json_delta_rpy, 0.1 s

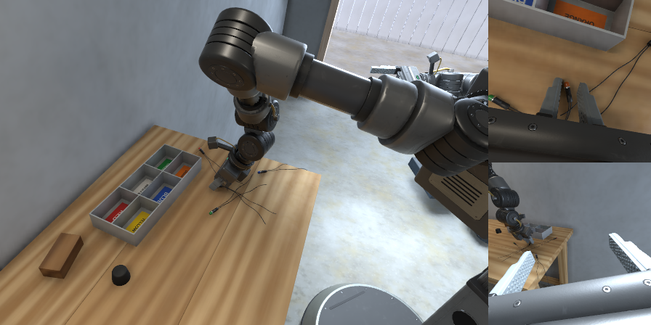R 464 -17 256, 45 89 -7, 88 -43 22, 110. L 452 507 18, 35 33 -88, 69 -73 0, 24. Camera -147 774 673, 65 -38 -66, -43 -90 10

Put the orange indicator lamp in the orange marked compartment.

{"left": {"grip": 0.06}}
